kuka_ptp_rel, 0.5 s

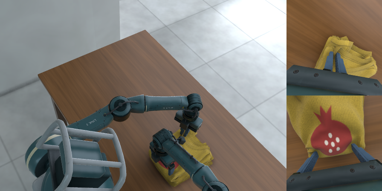R joints 109 19 -105 106 100 -77 90, 408 -24 864, 9 -1 -100, -10 -99 0, 104. L joints 98 -5 -105 34 -70 92 49, 586 16 866, -8 1 -100, 20 -98 -2, 9. Torso joints 266. Base. Camera -134 -429 2132, 45 44 -78, 74 -67 4

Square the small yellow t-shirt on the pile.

R: GRIP(103.6)
L: PTP_REL {A1 0.09, A2 0.58, A3 -0.01, A4 0.92, A5 -0.03, A6 -0.21, A7 0.32}
L: GRIP(1.9)
